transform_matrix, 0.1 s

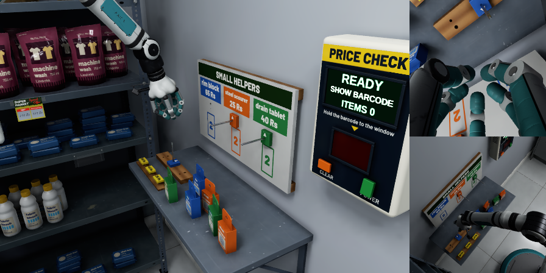R 709 43 259, 30 -2 -95, 95 -12 30, 22, tips 0 -19 146, 18 -6 147, 11 15 146, -12 15 147, -18 -6 146. Base. Camera 119 -956 663, 54 74 -40, 80 -60 -3
matrix: 0.118 0.946 0.302 0.709 0.993 -0.118 -0.019 0.043 0.018 0.302 -0.953 0.259; gripper: 0.022; thumb: 0.000 -0.019 0.146; index: 0.018 -0.006 0.147; middle: 0.011 0.015 0.146; ring: -0.012 0.015 0.147; little: -0.018 -0.006 0.146
base: 0.000 0.000 0.000

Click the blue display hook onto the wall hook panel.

matrix: 0.120 0.977 0.179 0.721 0.993 -0.120 -0.012 0.074 0.010 0.179 -0.984 0.217; index: 0.019 -0.006 0.147; ring: -0.011 0.015 0.147; little: -0.019 -0.006 0.146
